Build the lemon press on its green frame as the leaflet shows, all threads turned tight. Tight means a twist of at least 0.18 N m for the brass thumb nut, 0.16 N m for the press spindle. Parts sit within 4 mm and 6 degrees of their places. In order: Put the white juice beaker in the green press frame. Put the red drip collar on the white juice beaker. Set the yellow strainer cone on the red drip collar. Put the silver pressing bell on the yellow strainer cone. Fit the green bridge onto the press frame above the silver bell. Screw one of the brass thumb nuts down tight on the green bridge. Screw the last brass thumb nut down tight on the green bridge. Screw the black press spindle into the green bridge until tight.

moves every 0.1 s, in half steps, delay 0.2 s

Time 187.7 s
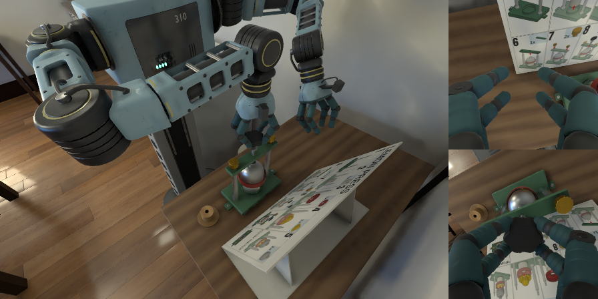C547 R511596346500600500596500528023t519481630i519520630m481521630r481479630e445547307 L561607365522587455410500456034t518525630i519475631m481475631r481525631e562547465

hold
hold
hold
R498498500
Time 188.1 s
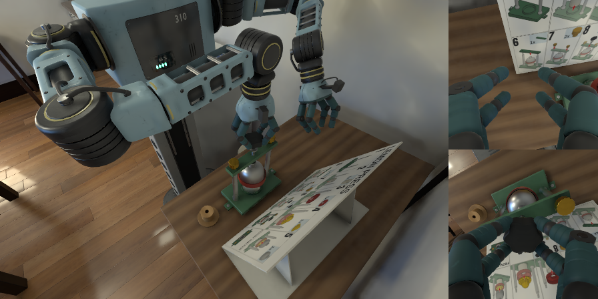C547 R511597346500600500596500528023t519481630i519520630m481521630r481479630e445548307 L561607365522587455410500456034t518525630i519475631m481475631r481525631e562547465

hold
R498500500
R496504500
R496508500
R496512500
R498512500
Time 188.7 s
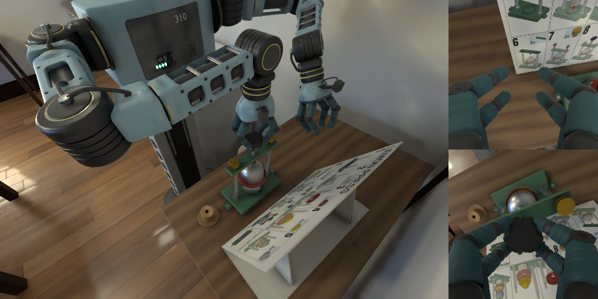C547 R511597346500600500596500528023t519481630i519520630m481521630r481479630e445548307 L561607365522587455410500456034t518525630i519475631m481475631r481525631e562547465

R498510500
hold
hold
Rt499512496i501481492m501479491r501523490
